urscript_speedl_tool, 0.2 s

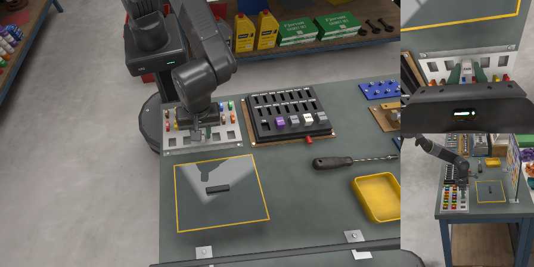R -46 549 324, 0 100 0, -100 0 -9, 32. Base. Camera 588, -8 86 51, 100 9 0

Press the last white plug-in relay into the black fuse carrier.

speedl(in_tool([0.000, -0.001, 0.002, 0.00, 0.00, 0.00]), a=5)
rq_move(255)
set_base([0.000, 0.000, 0.00])
